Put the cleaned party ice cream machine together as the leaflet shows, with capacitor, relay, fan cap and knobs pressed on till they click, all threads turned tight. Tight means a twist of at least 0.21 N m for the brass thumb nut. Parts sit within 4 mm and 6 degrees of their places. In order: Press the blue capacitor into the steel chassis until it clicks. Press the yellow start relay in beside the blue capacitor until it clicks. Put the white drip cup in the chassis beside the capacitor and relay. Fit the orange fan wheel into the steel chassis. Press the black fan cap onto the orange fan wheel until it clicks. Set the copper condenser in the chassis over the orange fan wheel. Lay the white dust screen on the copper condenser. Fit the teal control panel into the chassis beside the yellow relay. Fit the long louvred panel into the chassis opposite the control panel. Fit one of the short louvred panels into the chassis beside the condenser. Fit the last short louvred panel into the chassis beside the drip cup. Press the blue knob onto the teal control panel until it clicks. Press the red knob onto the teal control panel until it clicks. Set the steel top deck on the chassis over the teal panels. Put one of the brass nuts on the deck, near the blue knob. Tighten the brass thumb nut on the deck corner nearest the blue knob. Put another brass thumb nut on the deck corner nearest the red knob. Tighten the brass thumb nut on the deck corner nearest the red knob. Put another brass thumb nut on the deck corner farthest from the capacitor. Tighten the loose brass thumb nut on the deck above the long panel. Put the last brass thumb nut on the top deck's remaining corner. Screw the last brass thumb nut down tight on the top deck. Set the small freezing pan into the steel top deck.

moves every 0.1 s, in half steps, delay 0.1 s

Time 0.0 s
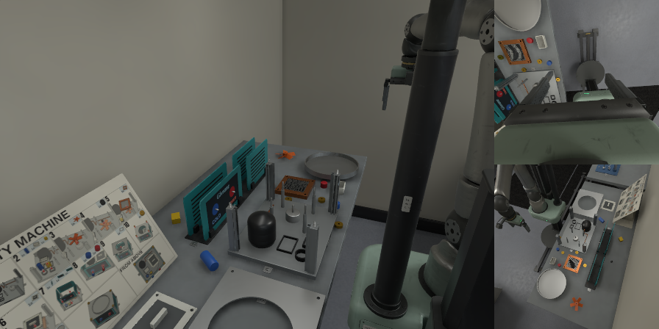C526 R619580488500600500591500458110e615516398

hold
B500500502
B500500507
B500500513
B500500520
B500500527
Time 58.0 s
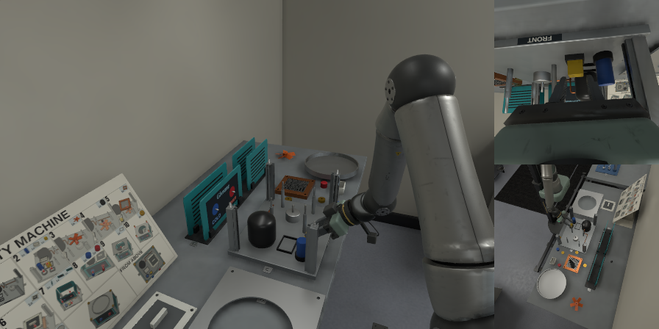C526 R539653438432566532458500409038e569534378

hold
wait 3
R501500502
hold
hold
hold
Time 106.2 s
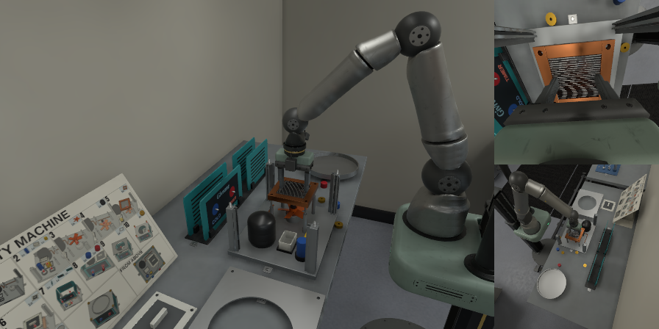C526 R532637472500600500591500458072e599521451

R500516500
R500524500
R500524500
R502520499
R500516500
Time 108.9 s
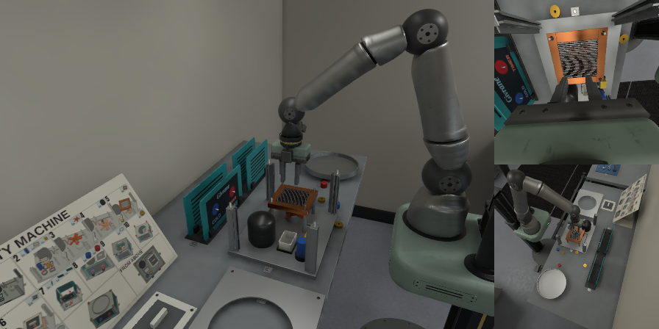C526 R527626467499600498591500458034e602520449

R414446419489502506500e470510500
R409464410487500505500
R407478409487500505500
R403488406488500507500
R403494406488502507500
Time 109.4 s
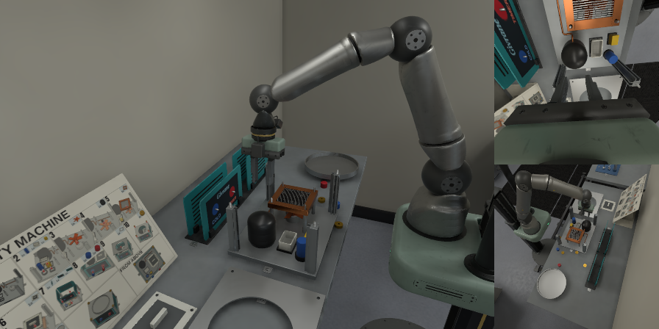C526 R500614440494599486590500457034e589525447

R404498408488502507500
R403500406489500508500
R403502406489500508500
R403504406488500507500
R403508406486502507500
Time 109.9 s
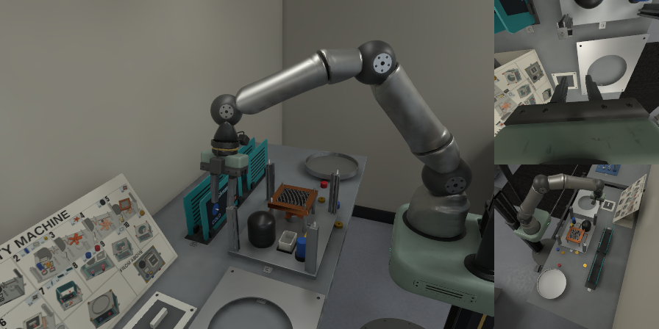C526 R477613416489597476590500457034e573535443

R404516408487502509500
R406526412487500509500
R410544414486500507500
R414562419488502507500
R428584432489502508500
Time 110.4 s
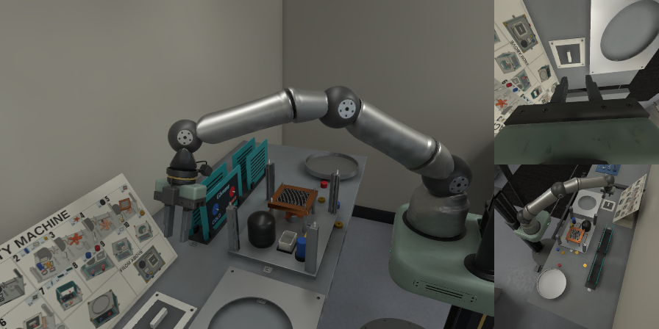C526 R449623389483592464590499456034e547565430

R441602448490502507500
R461608469494502506500
R477608483
R491584496
R496560502
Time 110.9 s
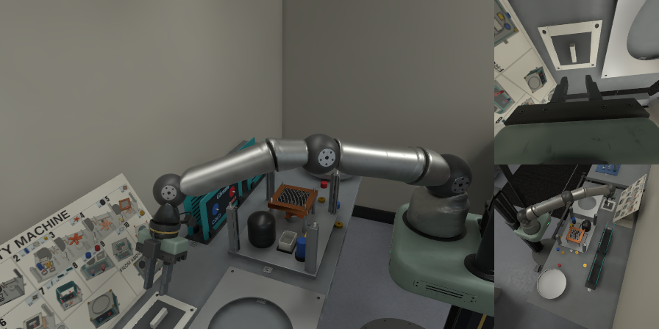C526 R441648380480589459589500455034e540584425

R501536502
R500522500
R498510501
hold
hold
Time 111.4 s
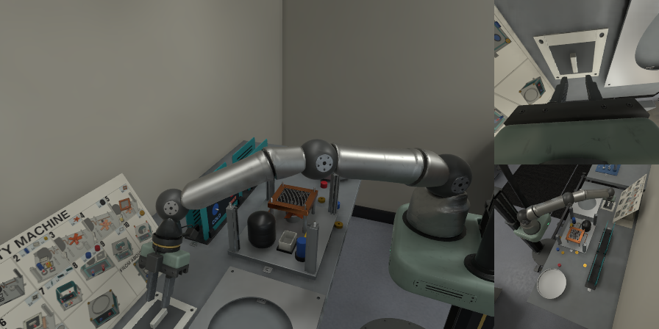C526 R440655380480589459589500455034e539588426

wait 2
R498506501
R496514500500498500500
R496528500
R496540500
R497542499
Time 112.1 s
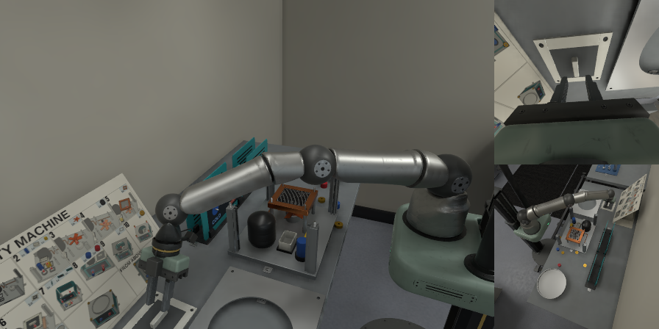C526 R440660380480589459590500456034e538591425

R499538498
R500528500
R500516500
R500506500
R500502500
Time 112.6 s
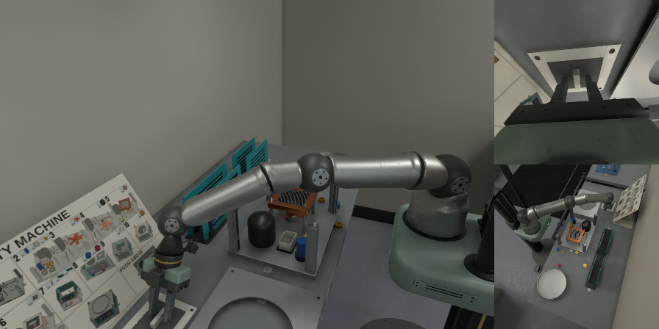C526 R439668380480589459590500456034e537597425

hold
hold
R500500500500500500466
hold
hold
hold
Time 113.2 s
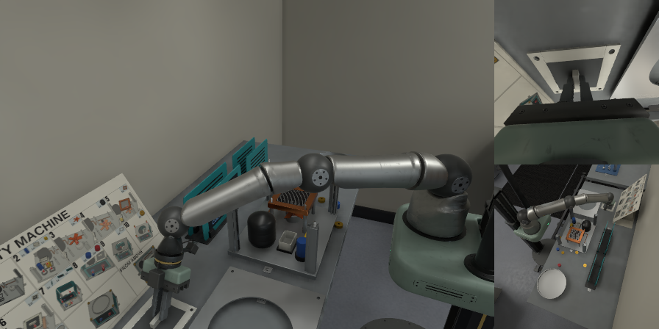C526 R439668380480589459590500456011e537597425

R500498500
R500484500
R500464500
R501432502
R504402503
R509382509
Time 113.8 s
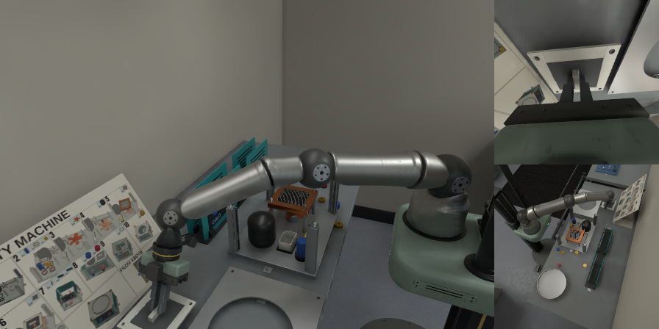C526 R439657380480589459590500456011e539589425

R518376517e518422522
R532376531499498498500
R545384542
R558398555
R569416567
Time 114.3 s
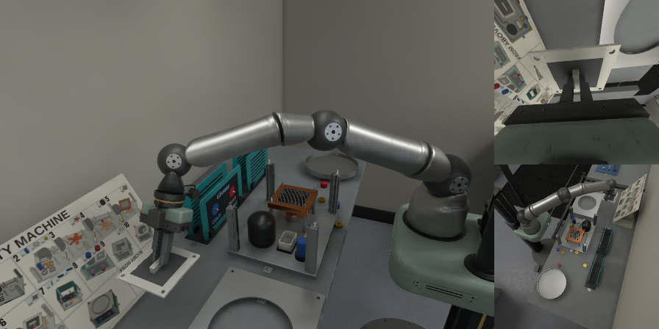C526 R448624388480589459590500456011e549561435

R580436580
R588454585
R594472588502498499500
R596486592
R596496592
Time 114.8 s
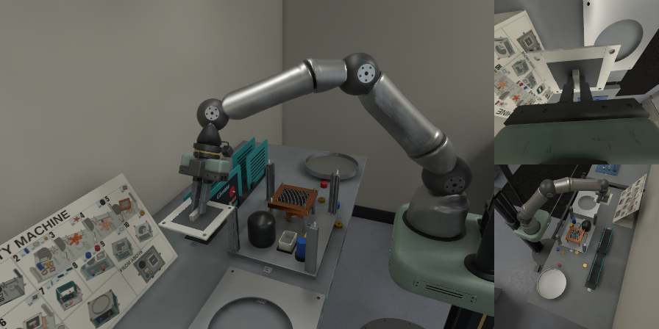C526 R468610409480589459590501457011e567539447

R594500593
R595500595
R597502594
R596504592
R594506593
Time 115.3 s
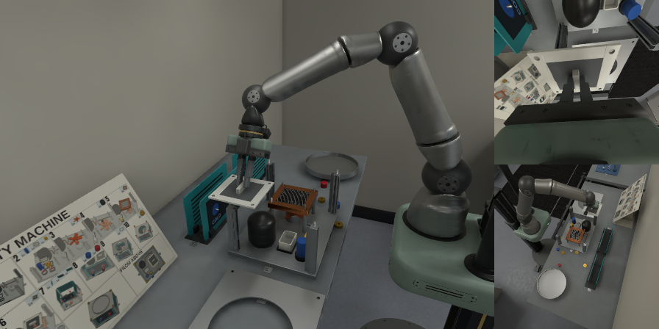C526 R497609437480589459590501457011e595523455

R594510593
R595518595
R593530591499498498500
R586544586
R569566570
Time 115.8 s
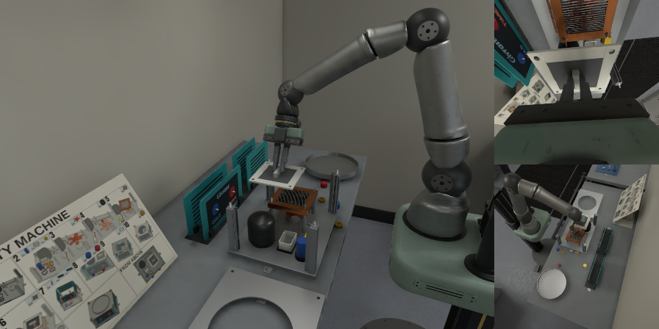C526 R523615463481589459591500458011e608519457

R551580550e494510540
R527574526
R509556509
R500536500
R498520501
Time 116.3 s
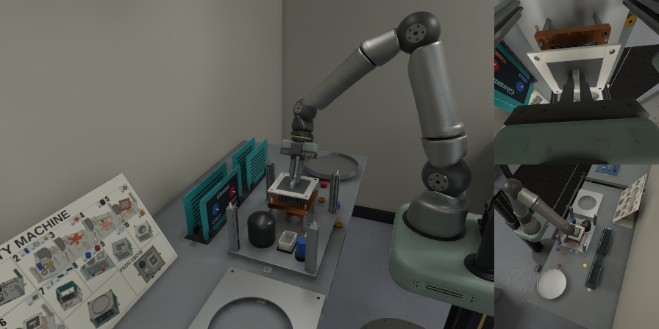C526 R532633472481589459591500458011e604522465

R500508500
hold
R500500500
hold
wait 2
R500504500
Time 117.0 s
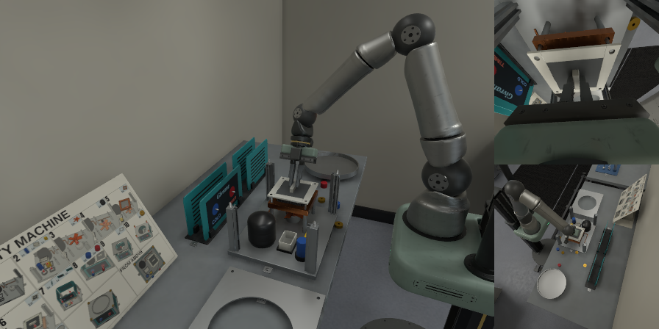C526 R532634472481589459591500458011e604523465

R500510500499500503500
R501514502
R501514502
R500508500
hold
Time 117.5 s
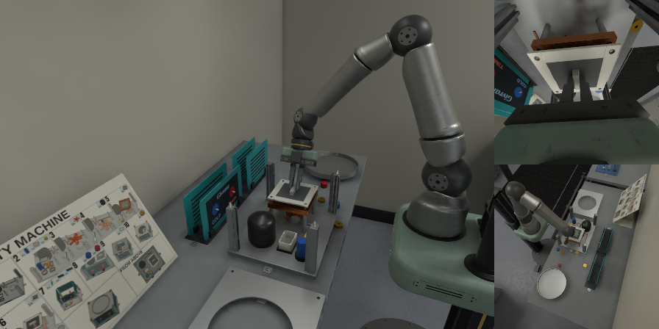C526 R532637472480589459591501458011e603523467

hold
R500502500
R500506500
R500512500
R500514500
R500512500
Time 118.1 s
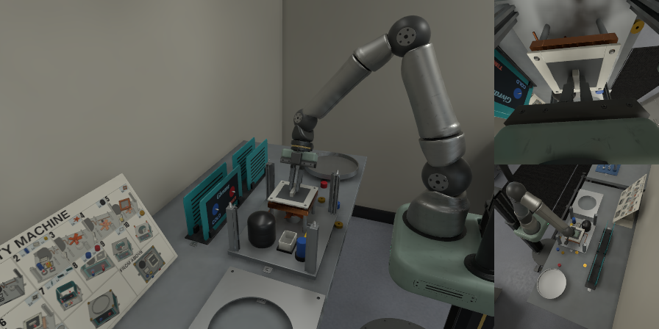C526 R532639472480589459591501458011e602524468

R500508500
hold
R500502500500500500500
hold
hold
R500502500500500500513
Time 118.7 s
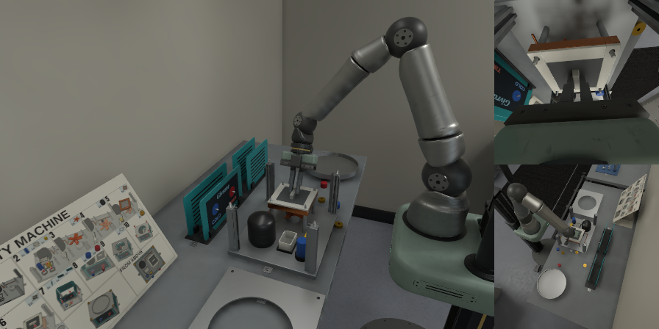C526 R532641472480589459591500458011e601525469

hold
hold
hold
R500494500
R500484500
R500478500
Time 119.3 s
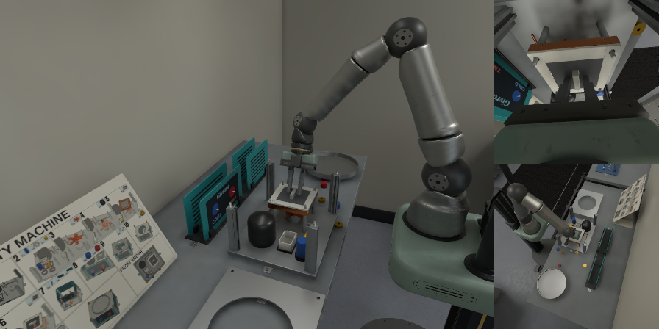C526 R532640472480589459591500458024e602524468

R500478500
R500484500
R500492500
hold
hold
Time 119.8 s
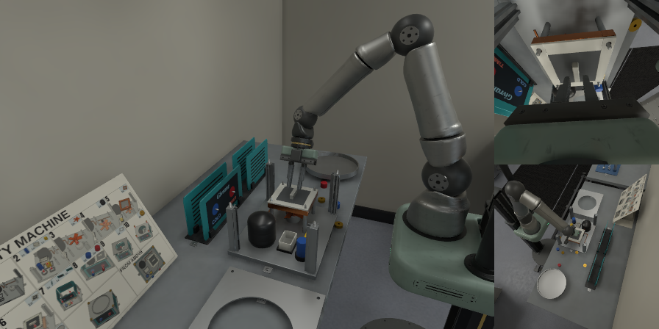C526 R532636472480589459591500458024e603523466

R498488501502500499504
R492472502505500497500
R470456507514500493500
R445446511523500488500
R417452514531500486500
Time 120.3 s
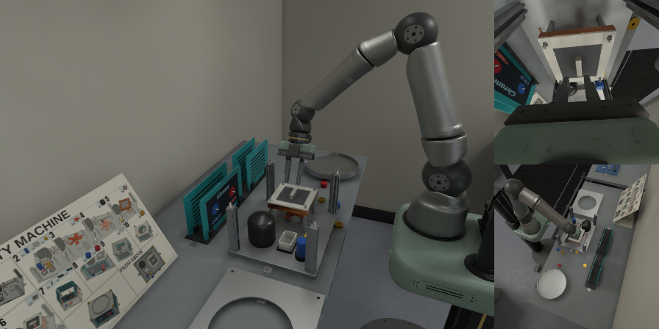C526 R529630473483592464591500458028e604522463

R397464518536500483500
R386478520537500480500
R383486519536500483500
R383492519535500484500
R383496519531500486500
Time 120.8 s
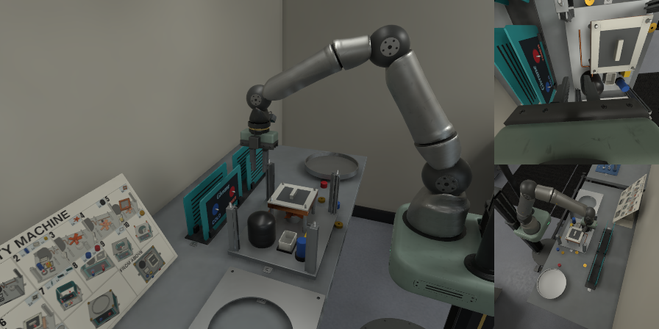C526 R501621477498600495591500458028e584530460

R391500517526500489500
R405504514520500491500
R435516509513500495500
R467528506507498496500
R488524504504498498500
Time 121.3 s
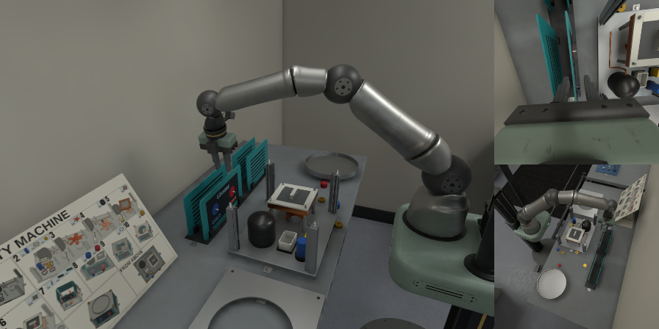C526 R473622481509598518590500457028e556553456

R496518502
hold
hold
hold
hold
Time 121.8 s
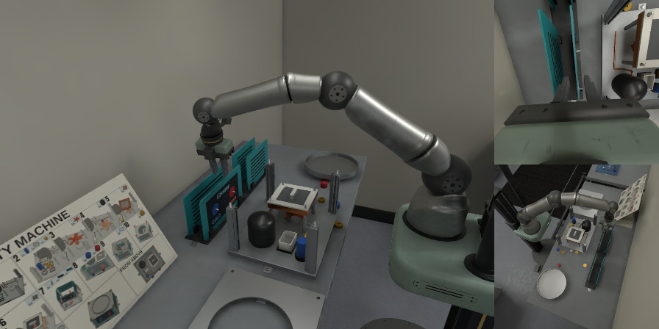C526 R473625481509598519591500458028e556553456

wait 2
R500508500
R500516500
R500528500
R499540498
R499542498
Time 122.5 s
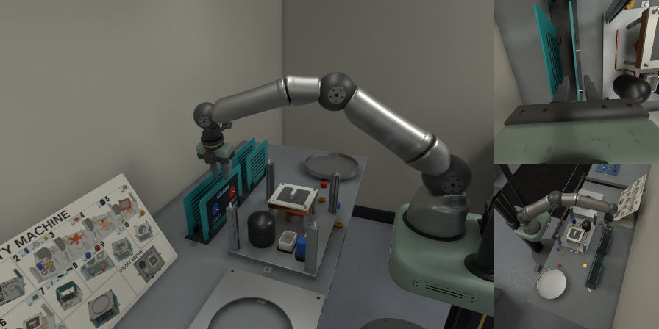C526 R473631481509598519591500458028e555555456

R500536500
R500526500
R500518500
hold
R500502500
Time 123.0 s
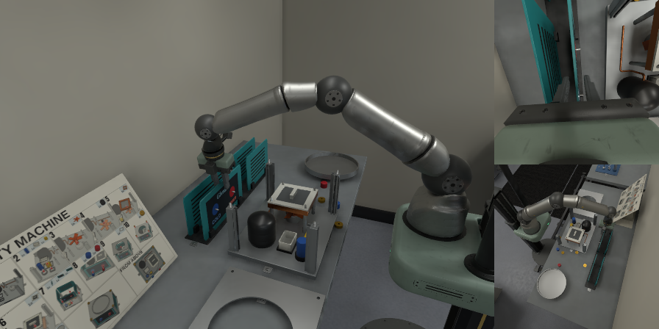C526 R473637481509598519591500458028e554556456

hold
hold
R500500500500500500472
hold
hold
hold
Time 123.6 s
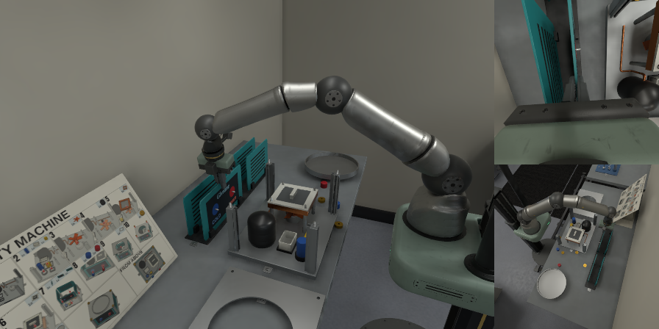C526 R473637481509598519591500458004e554556456

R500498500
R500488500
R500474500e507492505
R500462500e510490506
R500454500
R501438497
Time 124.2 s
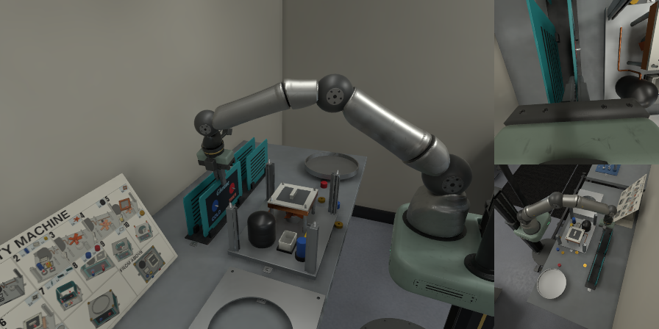C526 R473632481509598519591500458004e555555457

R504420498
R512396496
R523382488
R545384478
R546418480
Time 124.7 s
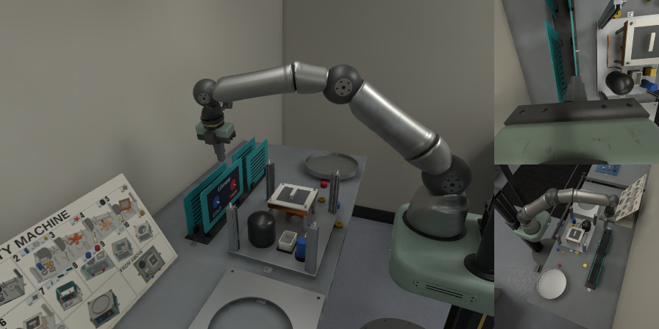C526 R477605479508598519591500458000e563545454

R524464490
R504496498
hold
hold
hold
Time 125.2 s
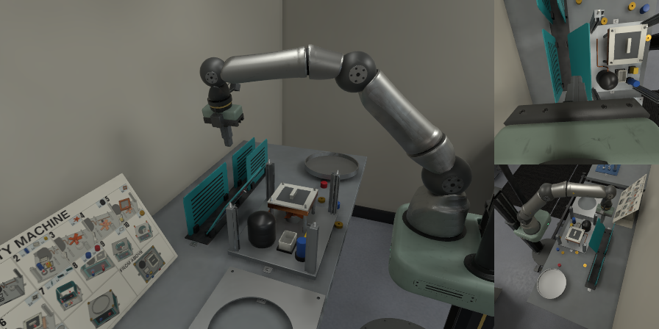C526 R482597477509598519591500458000e566542453

R500500500500500500540
R500500500500500500540
R500500500500500500532
hold
hold
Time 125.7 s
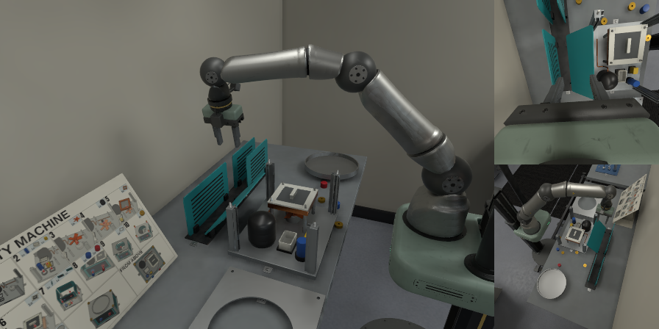C526 R482597477509598519591500458051e566542453

hold
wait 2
R503506496497492499473
R508512494496482497500
R515518490494466492500
R519524488490452489500
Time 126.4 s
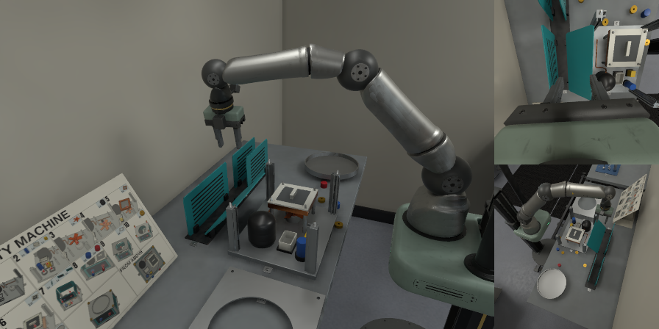C526 R483600476509598517596496472051e568540454

R520528487488442486500
R522526486489436483500
R520526487491434482500
R520524487494434480500
R519524490497434481500
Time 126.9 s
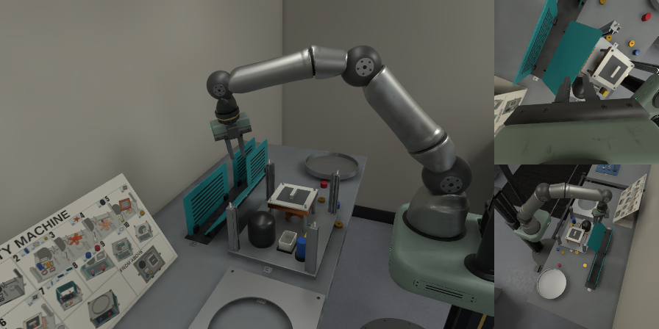C526 R489607472515598516593480532024e570539456

R518522491499434480500
R520520494503434480500
R517522493506434481500
R517520493506434481500
R515520494509434482500e512490496
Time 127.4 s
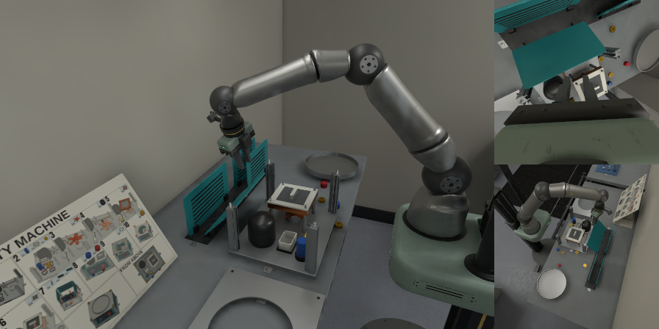C526 R494613470518593530550465579024e571537454

R513520495512434485500e516486496
R512520496513434486500
R511520494516436487500
R510518493518434491500
R511520492519434492500
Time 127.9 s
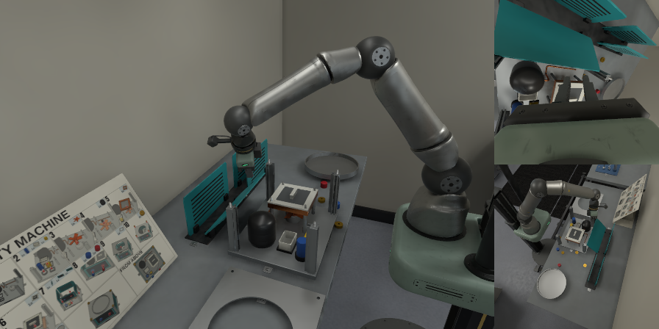C526 R497619469503586551489449586024e577532451

R511520492518434495500
R509522491520434499500
R509522491519436501500
R510524488520436503500
R509526486518438504500
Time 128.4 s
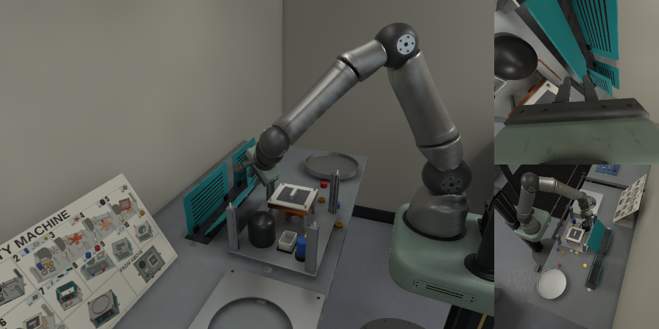C526 R500624467472576558446437556024e586526448

R504526491512452505500
R496524500507468505500
R490520507504484503500
R491516509
R495508507
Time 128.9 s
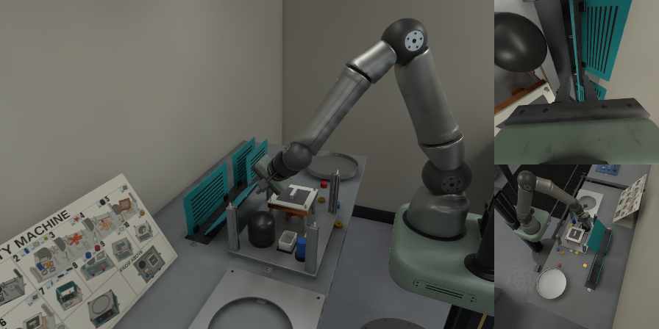C526 R499631466451570552434431530024e590524447

R497504504500500500500
hold
R500500500
hold
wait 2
R496504505
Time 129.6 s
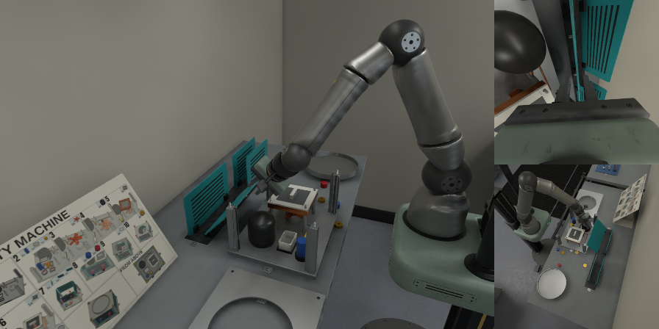C526 R499632467451570552434431530024e589525448

R491508509
R485518515
R482526521
R478528523497500499500
R481524519
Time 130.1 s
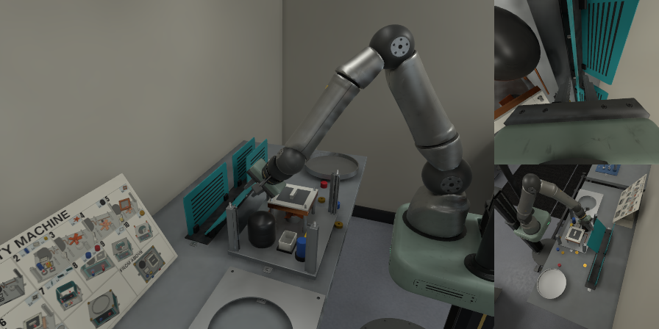C526 R495637471451571552434432531024e583528450

R488518515e482514517
R493512508
R497506504
hold
hold
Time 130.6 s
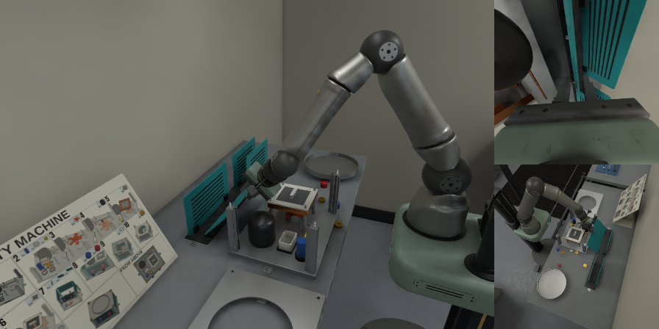C526 R493640473451571551434432531024e580530453

hold
hold
R500500500500500500476
hold
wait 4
R498486501
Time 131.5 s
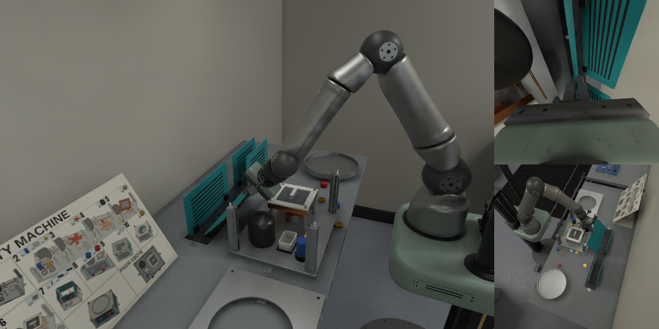C526 R493640473451571551434432531004e580530453

R496474502
R496464502501500502500
R496458502
R496450502
R496438500
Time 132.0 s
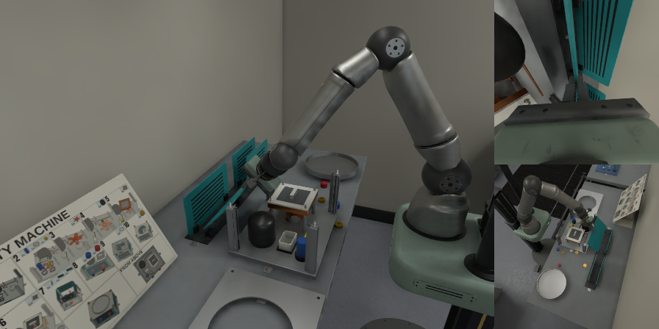C526 R492632474452571551433432531004e586527452

R497416499
R502390499
R510376497
R522376491500500500500
R553396476493500486500
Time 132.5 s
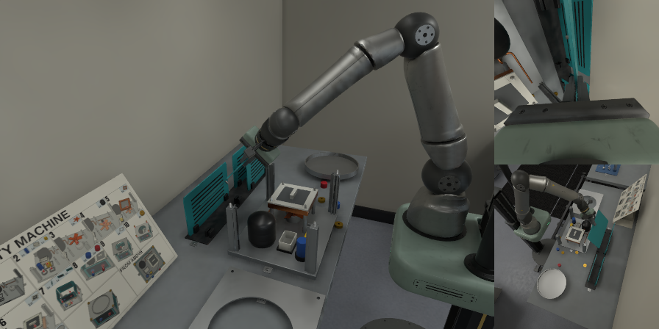C526 R493605473452571551433432531004e604519447

R588422460484500470500
R611456448479500461500
R623486442477500456500
R629500441477500453500
R629504441480500454500
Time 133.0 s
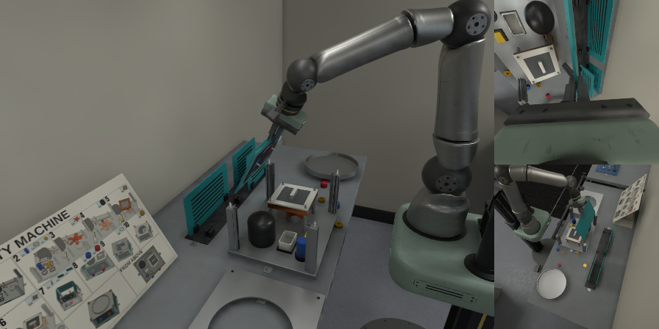C526 R521590461479590537416464540004e623515439

R626504443483500459500
R618502449486500465500
R593504462489500474500
R561510474493502483500
R532516488
